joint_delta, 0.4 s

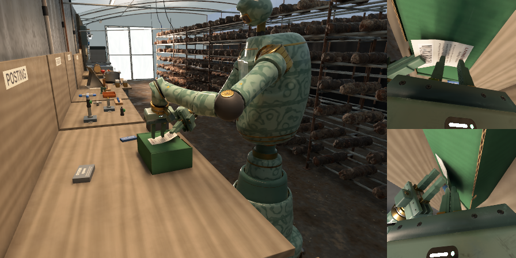R joints 35 3 -62 96 25 -47 -49, 455 183 114, 50 77 -40, -41 -19 -89, 0. L joints 61 48 -58 98 104 -95 5, 515 221 115, 13 -30 -94, 91 41 -1, 29. Torso joints 331. Base. Camera 359 1227 457, 1 -95 -30, -100 -1 0

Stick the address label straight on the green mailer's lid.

R512497500491540471512499 L478488497486470524483500 B500500500
